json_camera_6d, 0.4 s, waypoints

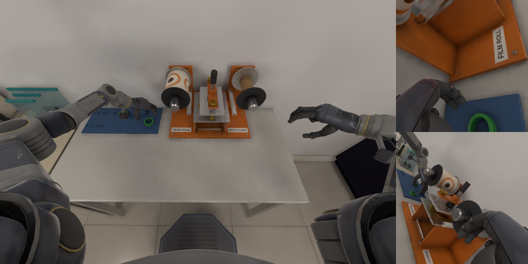R 353 -17 516, -36 27 89, -67 -74 -5, 60, tips 15 9 124, 24 84 125, 6 84 125, -10 40 66, -22 39 60. L -277 -85 804, -7 48 88, -87 40 -28, 70, tips 15 -4 124, 23 -89 125, 6 -89 125, -10 -40 66, -21 -39 60. Base. Head 0 54. Camera 672, 0 -58 -81
{"right": {"position": [0.353, -0.017, 0.516], "rotation": [-0.646, 0.620, -0.445, -0.673, -0.738, -0.049], "gripper": 0.060, "thumb": [0.015, 0.009, 0.124], "index": [0.024, 0.084, 0.125], "middle": [0.006, 0.084, 0.125], "ring": [-0.010, 0.040, 0.066], "little": [-0.022, 0.039, 0.060]}, "left": {"position": [-0.277, -0.085, 0.804], "rotation": [0.488, 0.782, -0.388, -0.870, 0.402, -0.284], "gripper": 0.070, "thumb": [0.015, -0.004, 0.124], "index": [0.023, -0.089, 0.125], "middle": [0.006, -0.089, 0.125], "ring": [-0.010, -0.040, 0.066], "little": [-0.021, -0.039, 0.060]}, "base": [0.000, 0.000, 0.000], "head": [0.000, 0.949]}

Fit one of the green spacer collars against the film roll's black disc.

{"right": {"position": [0.353, -0.017, 0.516], "rotation": [-0.646, 0.620, -0.445, -0.673, -0.738, -0.050], "gripper": 0.060, "thumb": [0.015, 0.009, 0.124], "index": [0.024, 0.084, 0.125], "middle": [0.006, 0.085, 0.125], "ring": [-0.010, 0.040, 0.065], "little": [-0.022, 0.039, 0.060]}, "left": {"position": [-0.278, -0.081, 0.811], "rotation": [0.490, 0.782, -0.385, -0.869, 0.404, -0.285], "gripper": 0.064, "thumb": [0.015, -0.008, 0.124], "index": [0.023, -0.085, 0.125], "middle": [0.006, -0.085, 0.125], "ring": [-0.010, -0.040, 0.065], "little": [-0.021, -0.039, 0.060]}, "base": [0.000, 0.000, 0.000], "head": [0.000, 0.949]}
